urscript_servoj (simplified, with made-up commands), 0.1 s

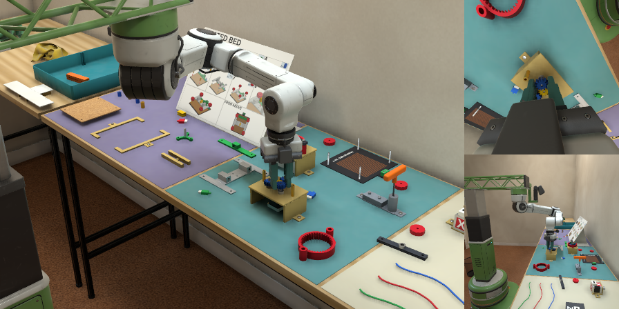R joints -39 81 105 126 -74 -84 31, 611 -127 91, 0 0 -100, -86 51 0, 26. Torso joints 459. Base. Camera -407 -1126 934, 57 67 -47, 75 -66 -3
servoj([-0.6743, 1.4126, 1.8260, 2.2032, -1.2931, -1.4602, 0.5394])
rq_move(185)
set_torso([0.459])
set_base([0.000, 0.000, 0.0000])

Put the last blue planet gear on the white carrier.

servoj([-0.6750, 1.4041, 1.8370, 2.1994, -1.2799, -1.4555, 0.5405])
rq_move(255)
set_base([0.000, 0.000, 0.0001])
